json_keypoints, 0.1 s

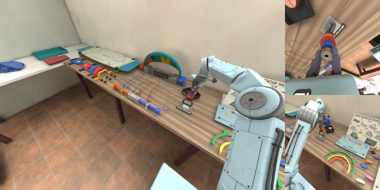R 636 243 1017, 0 0 -100, -63 -77 0, 27. Base. Camera 6 234 1459, 58 44 -69, 60 -80 0
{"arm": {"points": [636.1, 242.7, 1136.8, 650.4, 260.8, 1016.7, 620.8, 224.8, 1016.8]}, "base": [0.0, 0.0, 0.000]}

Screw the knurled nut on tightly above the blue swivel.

{"arm": {"points": [631.6, 246.6, 1136.8, 640.2, 251.3, 1016.8, 622.1, 242.6, 1016.8]}}
